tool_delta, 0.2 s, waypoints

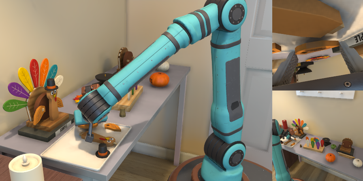R -174 524 974, -23 64 73, -95 1 -31, 77. Base. Camera 556, 1 37 93, 100 -2 0

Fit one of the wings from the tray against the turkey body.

R455491480500500501490 B500500500
